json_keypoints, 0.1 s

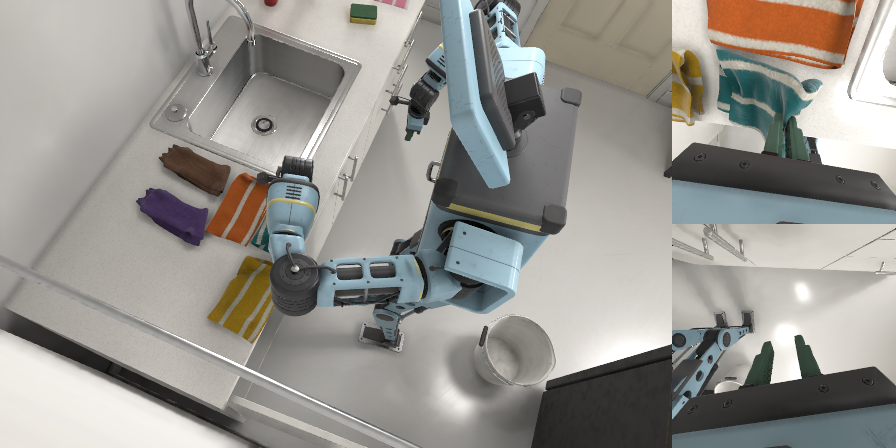R 176 -414 781, 3 0 -100, 18 -98 0, 30. L 417 108 984, 7 -1 -100, -14 -99 0, 6. Base. Camera 199 672 2173, 7 -43 -90, -95 -31 7
{"right": {"points": [171.9, -414.3, 900.7, 171.1, -389.0, 780.7, 180.3, -438.5, 780.8]}, "left": {"points": [408.5, 108.9, 1103.5, 414.7, 95.0, 983.8, 418.3, 120.8, 983.8]}, "base": [0.0, 0.0, 0.000]}

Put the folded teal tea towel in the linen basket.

{"right": {"points": [171.8, -414.3, 900.3, 170.9, -389.0, 780.4, 180.0, -438.6, 780.4]}, "left": {"points": [408.2, 110.0, 1107.5, 414.2, 96.6, 987.8, 417.8, 121.8, 987.8]}}
